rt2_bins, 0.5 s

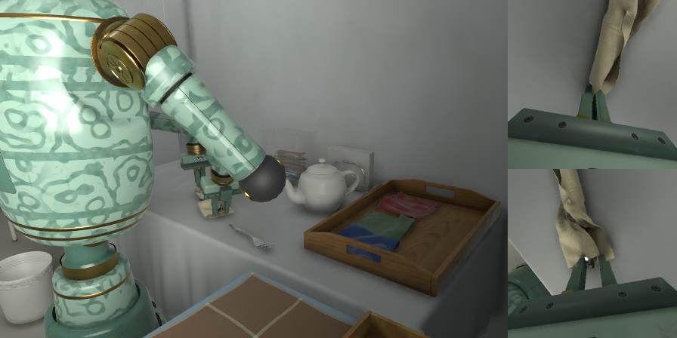R 372 -52 19, 16 35 -92, 90 -44 -1, 23. L 462 146 17, -2 -5 -100, -92 40 -1, 4. Base. Camera -332 -884 495, 68 66 -31, 69 -72 -5

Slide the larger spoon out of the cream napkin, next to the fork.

0 129 128 129 128 128 128 218 128 128 128 128 128 128 245 128 128 128
